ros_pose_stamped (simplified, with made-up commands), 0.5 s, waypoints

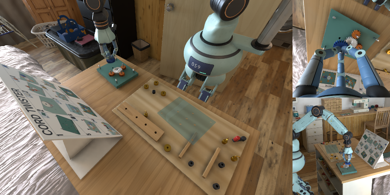R 401 -375 904, 1 0 -100, 20 98 1, 2, tips 0 -9 146, 8 4 147, -9 4 147. Base. Camera 741 173 1306, -47 -42 -78, -64 76 -2
pose: {position: {x: 0.4010, y: -0.3746, z: 0.9037}, orientation: {x: 0.103, y: 0.995, z: 0.002, w: 0.003}}
gripper: {position: 0.0025}
thumb: {thumb_x: 0.0000, thumb_y: -0.0095, thumb_z: 0.1461}
index: {index_x: 0.0076, index_y: 0.0042, index_z: 0.1466}
middle: {middle_x: -0.0086, middle_y: 0.0040, middle_z: 0.1468}
base: {forward: 0.0000, left: 0.0000, turn_left: 0.000}

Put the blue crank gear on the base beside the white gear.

pose: {position: {x: 0.3967, y: -0.3823, z: 0.8769}, orientation: {x: 0.103, y: 0.995, z: -0.001, w: 0.002}}
gripper: {position: 0.0000}
thumb: {thumb_x: 0.0000, thumb_y: -0.0003, thumb_z: 0.1414}
index: {index_x: -0.0068, index_y: -0.0037, index_z: 0.1380}
middle: {middle_x: 0.0063, middle_y: -0.0034, middle_z: 0.1381}
base: {forward: -0.0006, left: 0.0000, turn_left: 0.000}
